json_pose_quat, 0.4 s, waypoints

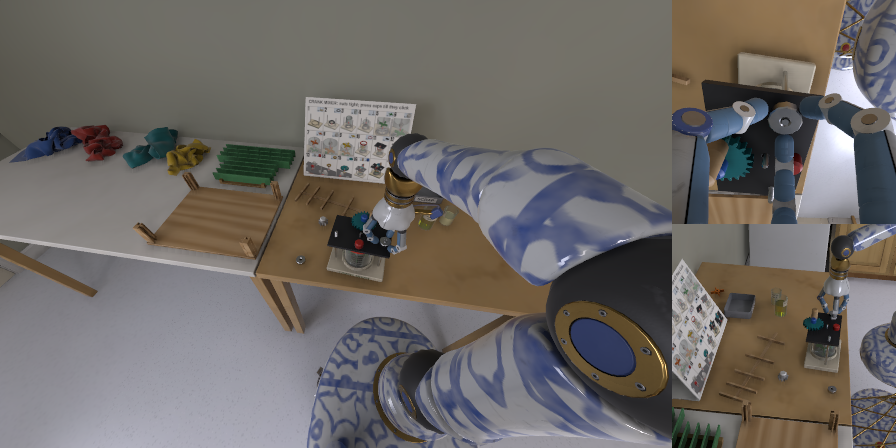R 365 69 149, 1 0 -100, -87 49 0, 32, tips 0 -24 145, 22 11 146, -21 12 146. Base. Camera 16 160 624, 63 7 -77, 11 -99 0
{"arm": {"position": [0.365, 0.069, 0.149], "rotation": [0.004, -0.507, 0.862, 0.000], "gripper": 0.032, "thumb": [0.000, -0.024, 0.145], "index": [0.022, 0.011, 0.146], "middle": [-0.021, 0.012, 0.146]}, "base": [0.000, 0.000, 0.000]}

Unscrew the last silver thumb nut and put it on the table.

{"arm": {"position": [0.364, 0.069, 0.149], "rotation": [0.001, -0.087, 0.996, 0.003], "gripper": 0.037, "thumb": [0.000, -0.026, 0.146], "index": [0.023, 0.013, 0.147], "middle": [-0.023, 0.013, 0.147]}}
